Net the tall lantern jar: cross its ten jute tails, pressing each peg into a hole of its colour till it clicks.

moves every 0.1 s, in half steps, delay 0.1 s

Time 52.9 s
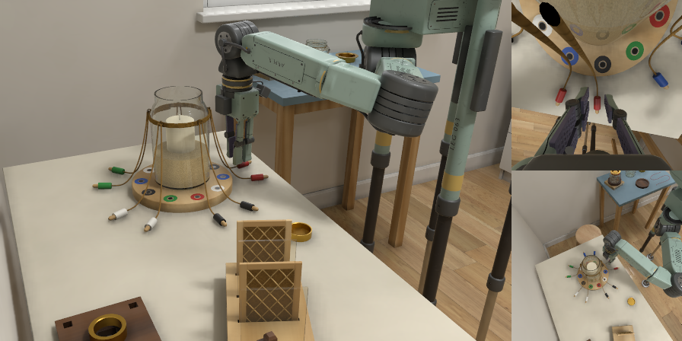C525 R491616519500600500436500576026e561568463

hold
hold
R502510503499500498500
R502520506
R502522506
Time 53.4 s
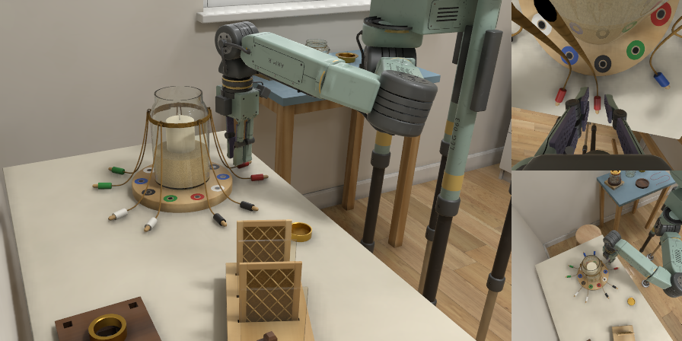C525 R491618520500600500436500577026e560568463

R501520502500502500500
R500514500
R500510500500500500487
hold
R500502500
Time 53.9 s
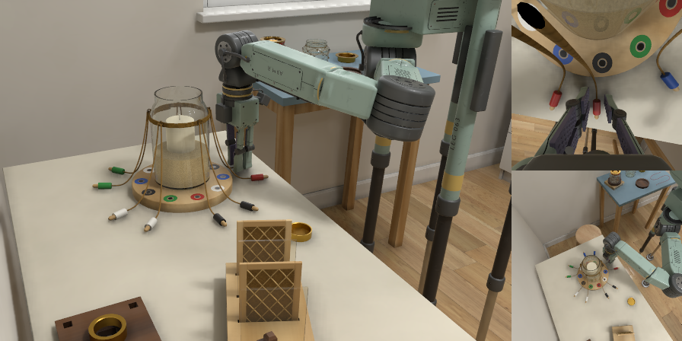C525 R491621520501600500436500577019e560570463

hold
R501500502
R502496503
R509490505503500498500
R531488514515500480500
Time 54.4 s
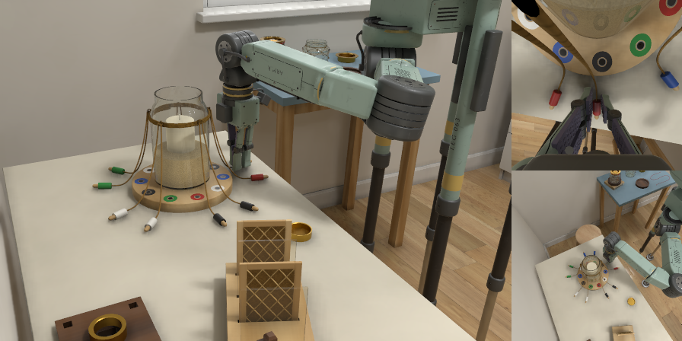C525 R491621520501600500436500577014e560570463

R552488521527500466500e509500498
R546492520527500469500e506492501
R530496512517500479500e506484501
R516498508510500487500e504490499
R513500507508500491500
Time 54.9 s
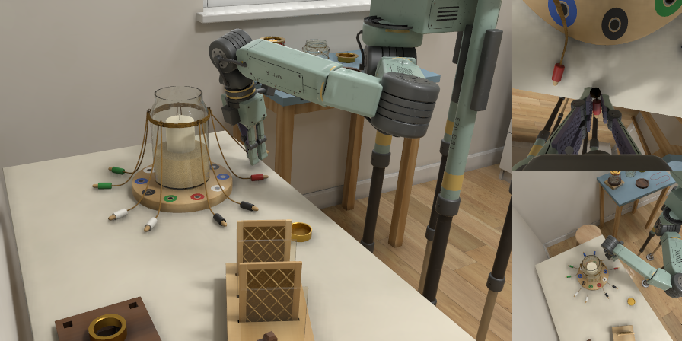C525 R501619524522596517436500577014e562568463

R512500506508500491500
R511500504507500492500
R506500501503500495500
hold
hold
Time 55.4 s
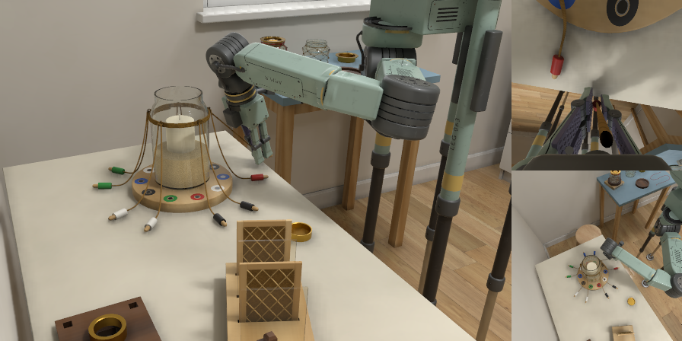C525 R503619525527594522436500577014e562569463

hold
R487492503493492508493
R474482505487480515500
R457470506477468523500
R442464507470458526500
R431462509463450527500
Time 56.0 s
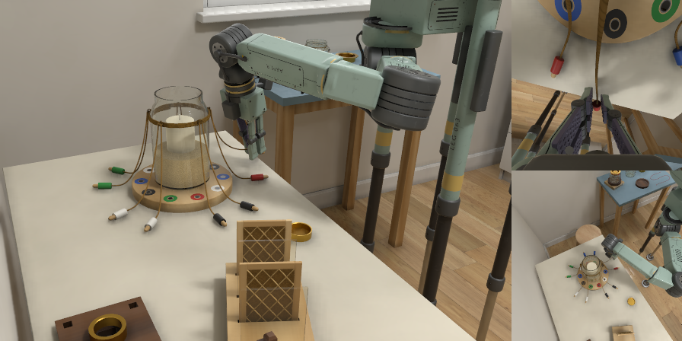C525 R498615526515598516427501568013e561564463

R425464511457444526500
R422468508454440523500e413424551
R422474505454438519500e396442561
R422480500453436511500e386442579
R422486498454436506500
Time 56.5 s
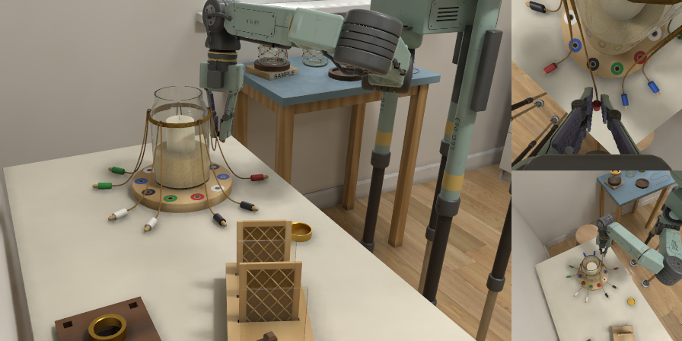C525 R479607528496598479403501524013e543544474

R421492490454434500500
R429498484456434496500
R437502478464438493500
R447506475471448492500e428518574
R461512470478456492500
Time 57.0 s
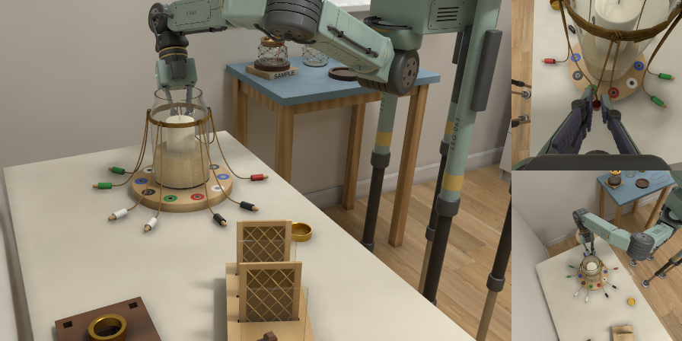C525 R460605525520583447406501466013e514537499

R472518471484464492500
R483522475489474493500
R489520483493484495500
R495512491496492498500
hold
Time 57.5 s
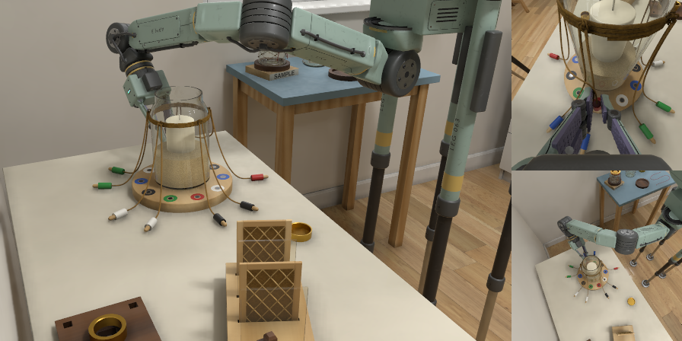C525 R452609519542573446421500439013e504545508

hold
hold
hold
R503504490503500498500
R506508482
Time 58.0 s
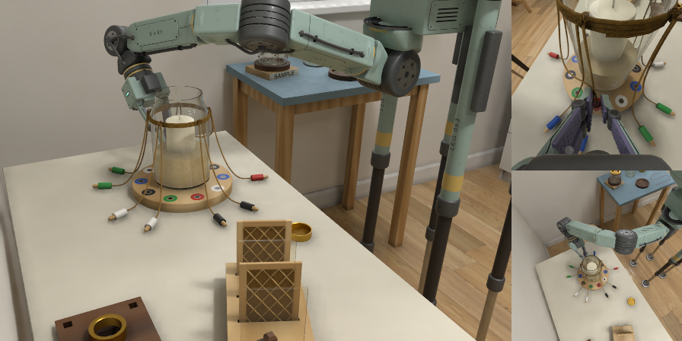C525 R452609518542573446421500439013e504545508

R509512483503500498500e509496488
R509512488
R503510498
R498510501
R497514502
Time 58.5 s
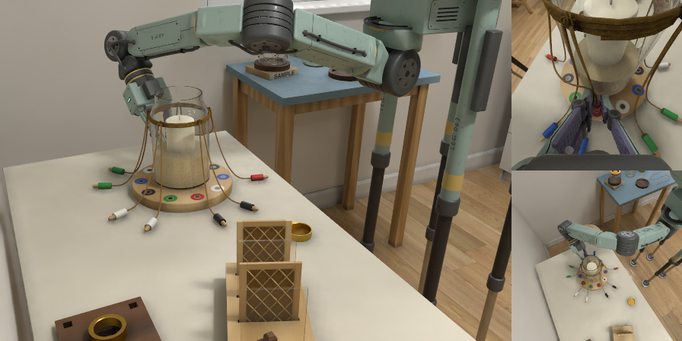C525 R454611515543573447421502439013e505545506

R498516501501498502500
R498516501501494502500
R498518501501490502500
R498520501501488502500
R498520501503488500500
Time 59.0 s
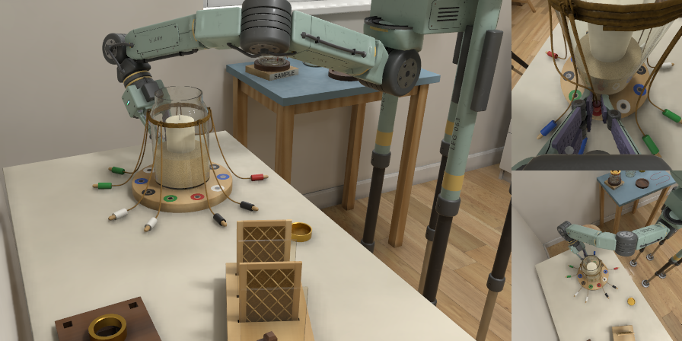C525 R454613516545573449424502435013e504547507

R497518500503488500500
R499516498501488502500
R500516500
hold
hold
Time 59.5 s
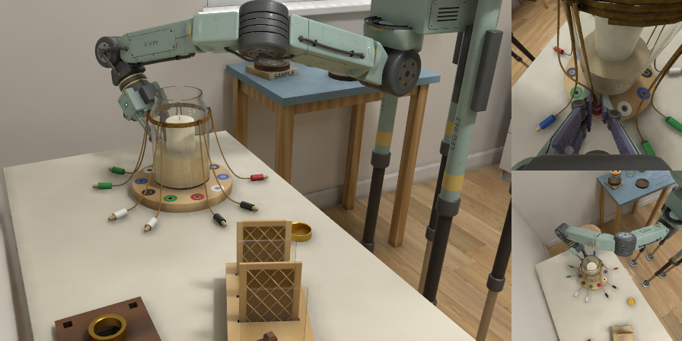C525 R454613516549573453430501428013e503548507

R499512498502488499500e497502505
R499510498502476499500e494500512
R499510498501470502500e493498513
R500510500500476503500e496498508
R500510500500494503500e498494504
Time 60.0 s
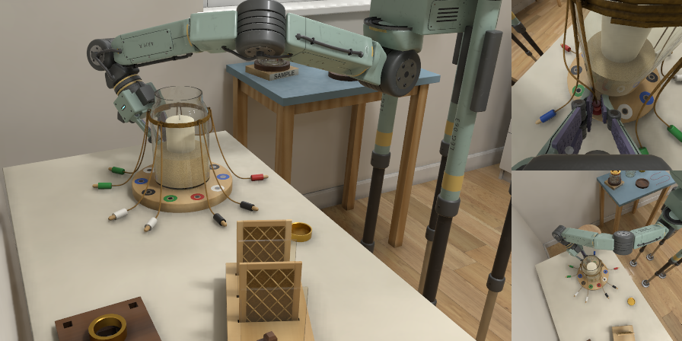C525 R454614516556573462442502418013e502548510

R500510500500514500500
R499510498500526500500
R499510498503526500500
R499510498503508500500
R499510498501486502500
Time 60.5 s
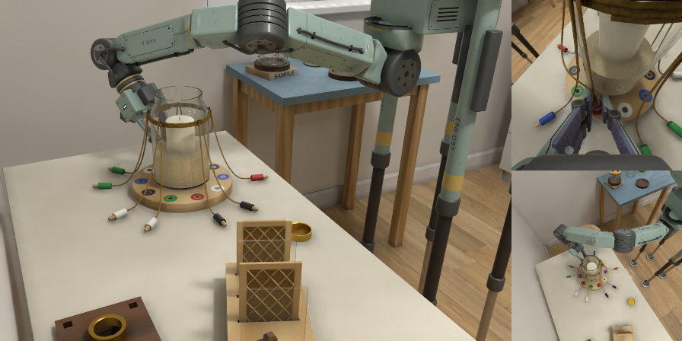C525 R454614516551573455433502426013e502545510

R500510500500474500500
R500510500500474500500
R500510500501494502500
R500510500501516502500
R500510500501526502500
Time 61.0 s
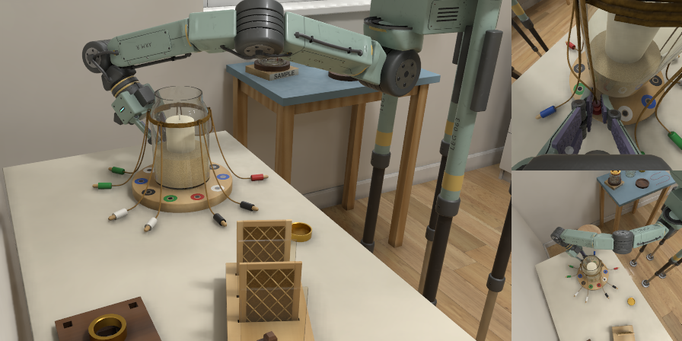C525 R454614516556573462442502419013e502547510

R499510498500526500500
R499510498500518500500
hold
hold
R499504498
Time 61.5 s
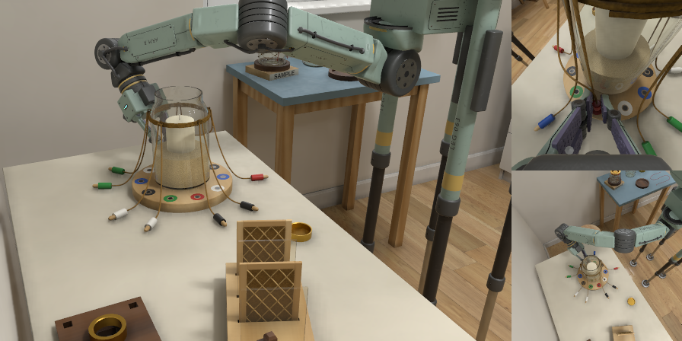C525 R454614516550573453430502428013e503545510

R499502498501500502510
R499502498501500502505
R500500500
hold
R498498501
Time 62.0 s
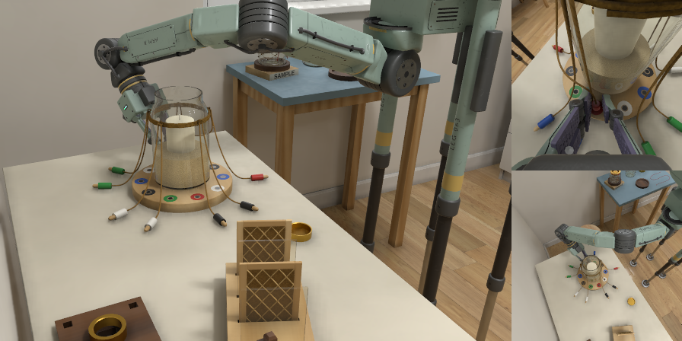C525 R454614516550574454430502428018e503545509

R494490505
R489478511501500502500
R482464519505500506500
R472458522509498511500
R448468521518482524500
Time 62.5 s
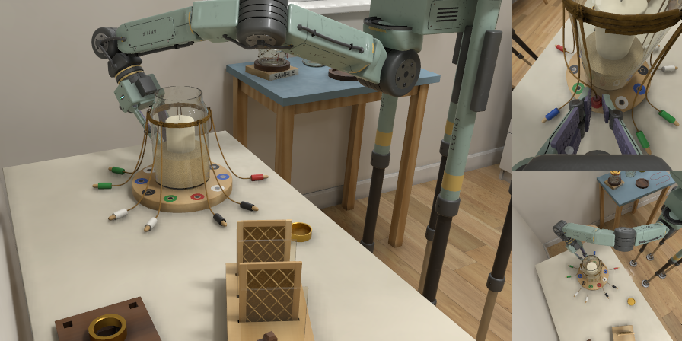C525 R450608519546577457431501428018e503542511

R427486514526466536508
R419498487530452545500
R424502461528446549500
R437510430522440551500
R451520411517438550500
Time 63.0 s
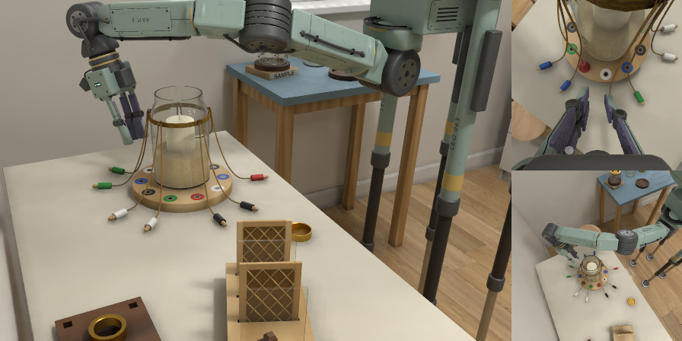C525 R431606513523597491466499406026e506545504

R470530409511444540500
R483534414506448531500e551516432
R495532435502460519500e537520450
R500524457500474513500e525512467
R501514479499486506500
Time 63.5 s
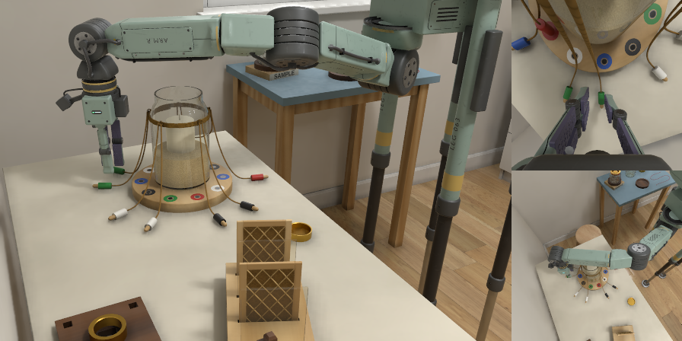C525 R427613496501600500503500400026e516548491

R499504493500496503500
hold
hold
R501512502
R502526503499500498500
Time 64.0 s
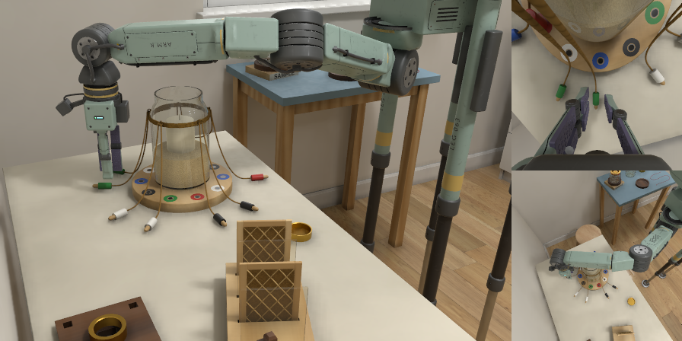C525 R427614494499600500507500400026e518548489

R501532502
R500530500
R500522500
R500514500500500500487
hold
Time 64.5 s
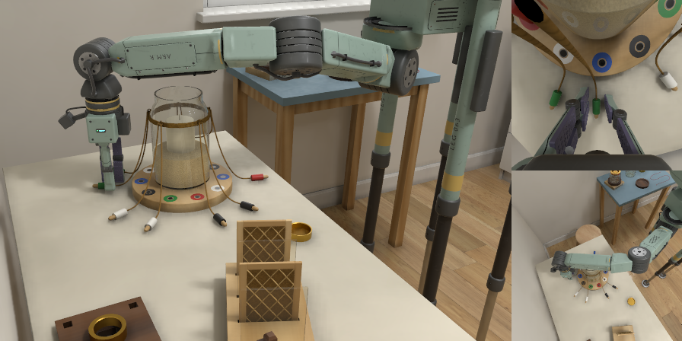C525 R427621494500600500507500400025e517551488

hold
hold
hold
R497496500
R491490502500500503500
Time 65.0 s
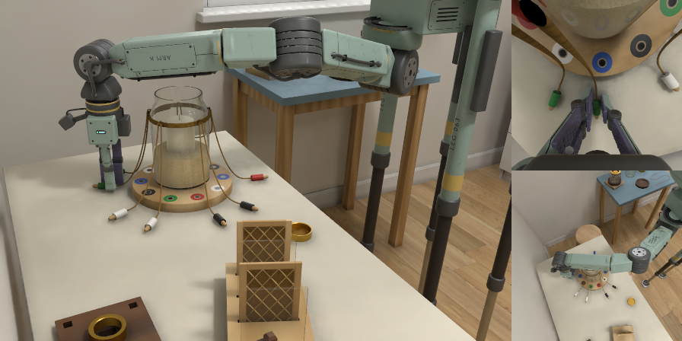C525 R427621494500600500507500400014e517551488

R468488507498500524500
R446486512496500544500
R452490510496500541500
R469494509499500528500
R481498505501500517500
